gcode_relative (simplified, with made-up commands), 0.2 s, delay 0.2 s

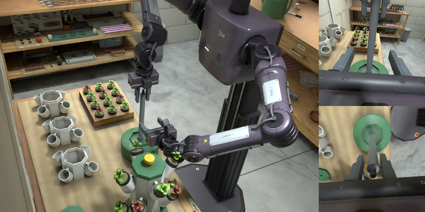R 443 -4 307, 0 0 -100, -100 4 0, 32. L 442 82 245, -2 -99 -17, -100 2 0, 70. Base. Camera 926 983 1138, -39 -68 -62, -89 44 8

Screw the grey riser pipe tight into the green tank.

T1 G91 G1 X0.2 Y-0.2 Z-0.1 A0.2 B-0.4 C23.2 S32.2
